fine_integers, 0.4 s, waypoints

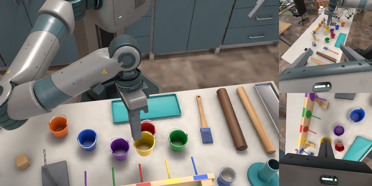R 546 -383 173, 28 -14 -95, -86 40 -32, 2. L 643 74 357, -6 -79 -61, -99 11 -4, 128. Camera 839 -663 881, -44 44 -79, 70 71 0
54585,-38301,17341,-15910,24827,-4088,195,64333,7376,35708,15590,-17725,8075,12800

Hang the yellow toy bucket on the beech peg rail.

60723,-35947,16112,-15184,25161,-4253,4,64333,7384,35721,15575,-17731,8096,12800
